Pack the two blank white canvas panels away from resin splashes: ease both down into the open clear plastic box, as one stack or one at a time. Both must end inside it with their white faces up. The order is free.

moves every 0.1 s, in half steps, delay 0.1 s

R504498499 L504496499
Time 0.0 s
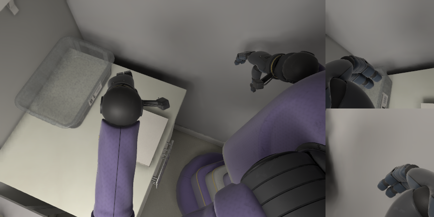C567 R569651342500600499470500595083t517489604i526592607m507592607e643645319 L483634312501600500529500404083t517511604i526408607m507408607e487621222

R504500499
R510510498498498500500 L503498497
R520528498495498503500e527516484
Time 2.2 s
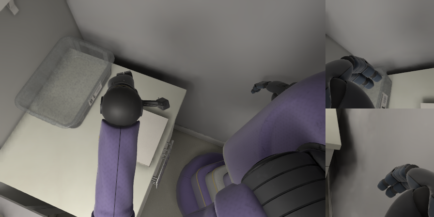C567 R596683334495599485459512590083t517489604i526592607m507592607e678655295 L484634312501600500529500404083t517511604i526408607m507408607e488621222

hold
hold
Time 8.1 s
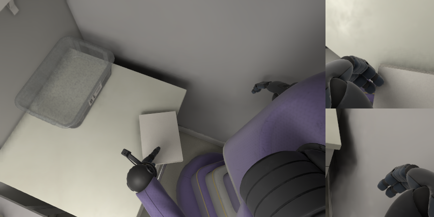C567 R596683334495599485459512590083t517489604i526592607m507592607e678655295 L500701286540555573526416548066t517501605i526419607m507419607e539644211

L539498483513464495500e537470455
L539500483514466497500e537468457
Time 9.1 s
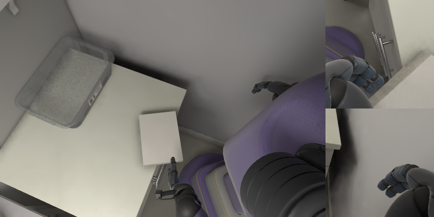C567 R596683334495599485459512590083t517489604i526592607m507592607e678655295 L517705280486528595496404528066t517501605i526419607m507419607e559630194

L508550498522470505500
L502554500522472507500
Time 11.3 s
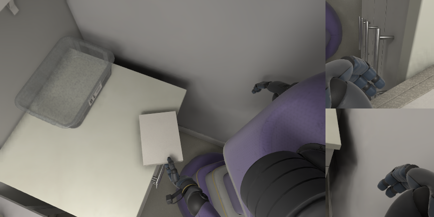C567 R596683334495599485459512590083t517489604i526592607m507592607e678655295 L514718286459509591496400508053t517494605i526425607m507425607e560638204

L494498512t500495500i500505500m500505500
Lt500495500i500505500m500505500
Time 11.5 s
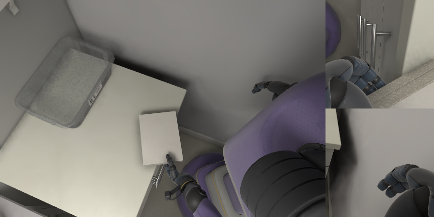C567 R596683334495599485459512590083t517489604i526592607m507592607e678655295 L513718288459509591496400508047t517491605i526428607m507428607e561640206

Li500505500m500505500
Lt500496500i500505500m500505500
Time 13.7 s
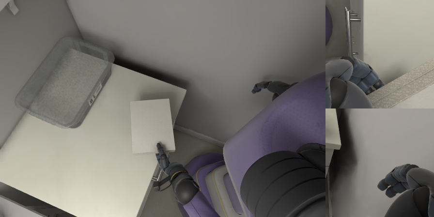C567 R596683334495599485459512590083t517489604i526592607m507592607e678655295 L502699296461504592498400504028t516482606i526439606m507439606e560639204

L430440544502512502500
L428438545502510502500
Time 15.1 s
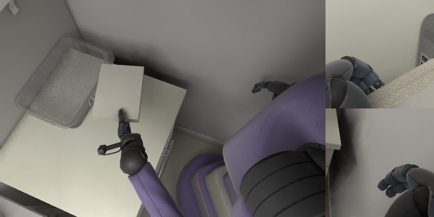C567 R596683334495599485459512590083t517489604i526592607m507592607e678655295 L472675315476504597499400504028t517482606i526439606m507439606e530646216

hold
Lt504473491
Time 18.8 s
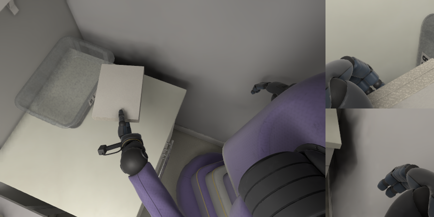C567 R596685334495599485459512590083t517489604i526592607m507592607e678656295 L472675315476504597499400504028t517482606i526439606m507438606e530647216

R502520500e500524500 L502494500e497520497
R502524500e500526500 Le495524497
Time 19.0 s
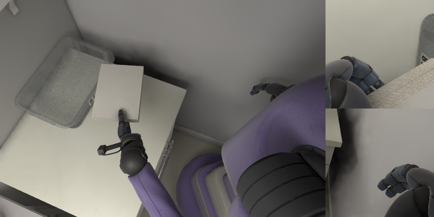C567 R596687334495599485459512590083t517489604i526592607m507592607e678658295 L472675315476504597499400504028t517482606i526439606m507438606e530649215

R502528500e502530500 Le495528497
R502532498e500534500 Le493532497
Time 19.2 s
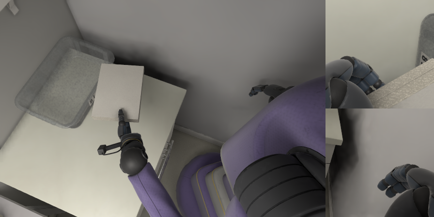C567 R596690334495599485459512590083t517489604i526592607m507592607e678661295 L472675315476504597499400504028t517482606i526439606m507438606e529651215

R503534497e502538500 L502494500e491534498
R504536499e502540500 Le491536498
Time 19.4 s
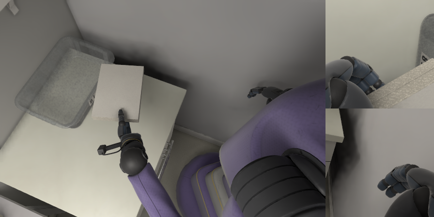C567 R596694334495599485459512590083t517489604i526592607m507592607e678665295 L472675315476504597499400504028t517482606i526439606m507438606e529655215

R502538500e500540500 Le489536498
R502540500e500540500 Lt502473491e489536498
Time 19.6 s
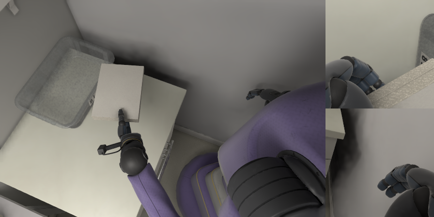C567 R596699334495599485459512590083t517489604i526592607m507592607e678669295 L472675315476504597499400504028t517482606i526439606m507438606e528659215

R502542498e502540500 Le488536501
R502542498e502540500 Le486536501
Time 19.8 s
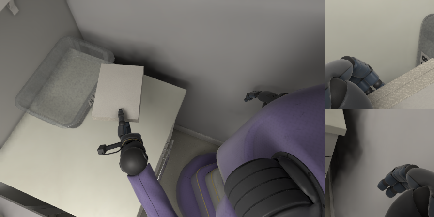C567 R596703334495599485459512590083t517489604i526592607m507592607e678673295 L472675315476504597499400504028t517482606i526439606m507438606e526663215

R502542498e502540498 L504494501t503473491e486536501
R502542500e502540498 Le486536503
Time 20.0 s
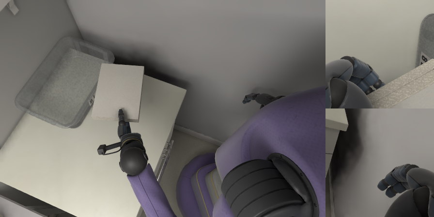C567 R596708334495599485459512590083t517489604i526592607m507592607e678678295 L472675315476504597499400504028t517482606i526439606m507438607e525666215

R504544499e502540500 Le484536504
R504542499e502542500 Le482534502
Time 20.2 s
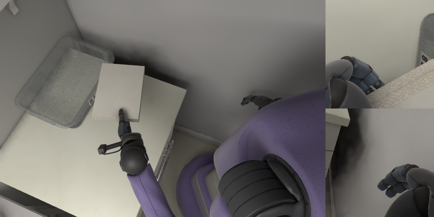C567 R596713334495599485459512590083t517489604i526592607m507592607e678682295 L473675315476504597499400504028t517482606i526438606m507438607e523670215

R502540498e502542500 Le480534504
R502538498e500542502 Le480534504
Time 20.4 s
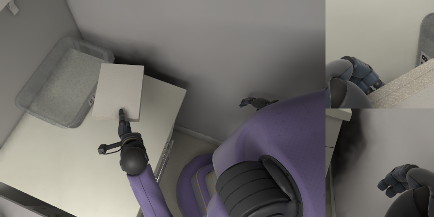C567 R596718334495599485459512590083t517489604i526592607m507592607e679687295 L473675315476504597499400504028t517482606i526438606m507438607e521674215

R502536498e500542502 Le481534506
R502532500e500542502 L502496500e484538512
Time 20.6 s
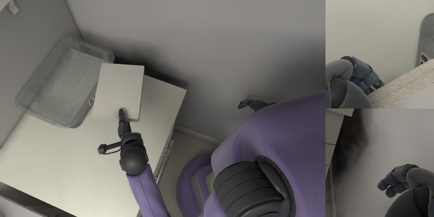C567 R596723334495599485459512590083t517489604i526592607m507592607e679691295 L472675315476504597499400504028t517482606i526438606m507438607e519678216

R502530500e498540502 Le488544519
R502528500e498540502 Le491546525
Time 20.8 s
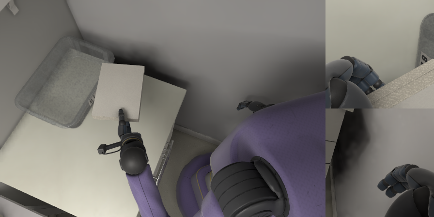C567 R596726334495599485459512590083t517489604i526592607m507592607e679696295 L472675315476504597499400504028t517482606i526438606m507438607e517682217

R502524500e500532500 Le495540524
R502518498e500524500 L504496499e499532521
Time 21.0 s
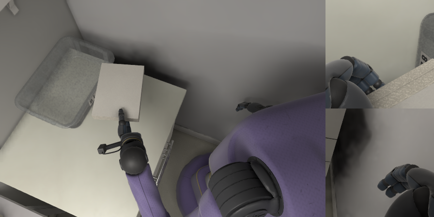C567 R596730334495599485459512590083t517489604i526592607m507592607e678700295 L472675315476504597499400504028t517482606i526438606m507438607e515687220

R503514497e502518500 Le502526518
R503514497e502514500 L503500497502500500500
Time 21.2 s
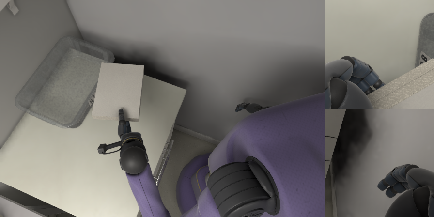C567 R596731334495599485459512590083t517489604i526592607m507592607e678703295 L472675315476504597499400504028t517482606i526438606m507438607e515690222

R502510500e500510500 Le500514510
hold
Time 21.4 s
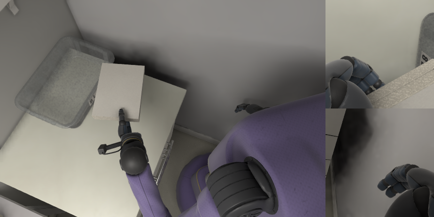C567 R596733334495599485459512590083t517489604i526592607m507592607e678704295 L472675315476504597499400504028t517482606i526438606m507438607e515692223

L502496500
hold
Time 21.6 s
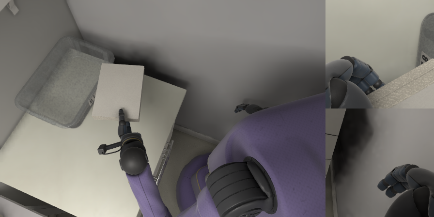C567 R596733334495599485459512590083t517489604i526592607m507592607e678705295 L472675315476504597499400504028t517482606i526438606m507438607e515693224

hold
hold
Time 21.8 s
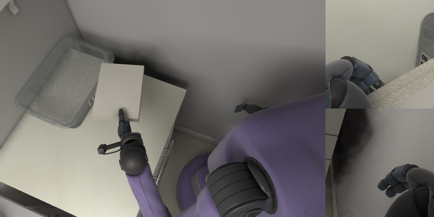C567 R596733334495599485459512590083t517489604i526592607m507592607e678705295 L472675315476504597499400504028t517482606i526438606m507438607e514693224

hold
hold
hold
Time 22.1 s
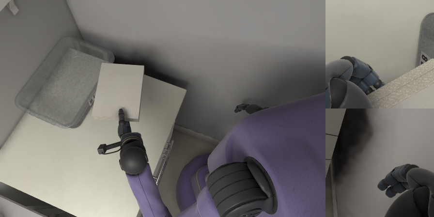C567 R596733334495599485459512590083t517489604i526592607m507592607e678705295 L472675315476504597499400504028t517482606i526438606m507438607e514693224

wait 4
Lt504473491
L500496500
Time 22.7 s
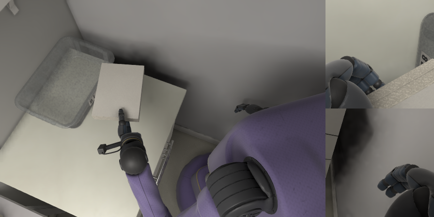C567 R596733334495599485459512590083t517489604i526592607m507592607e678705295 L472675315476504597499400504028t517482606i526438606m507438607e515693224

L491496504502504500500e495504513
L478496511500508500500t503473491e486508530
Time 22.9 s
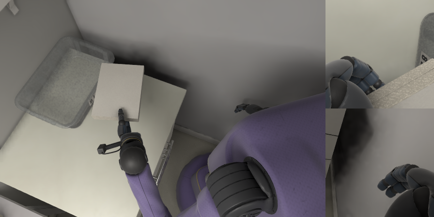C567 R596733334495599485459512590083t517489604i526592607m507592607e678705295 L472675315476504597499400504028t517482606i526439606m507438606e514693224

L458496522498510500500e475510553
L439498530496510501500m500510498e462504566
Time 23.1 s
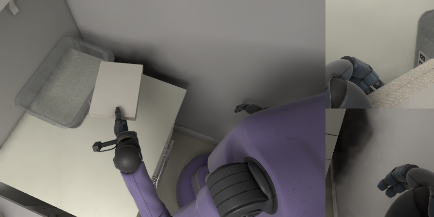C567 R596733334495599485459512590083t517489604i526592607m507592607e678705295 L469675317480505598499400505028t517482606i526439606m507438606e513694227

L423498540496510501500e444486560
L414498544494510501500
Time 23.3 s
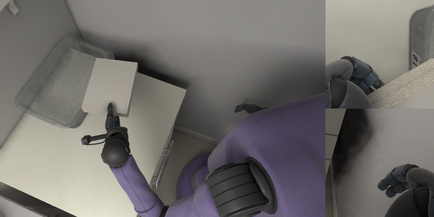C567 R596733334495599485459512590083t517489604i526592607m507592607e678705295 L461675321484507598499400507028t517482606i526438607m507438607e509694234

L410496545494510501500
L408496547494510501500
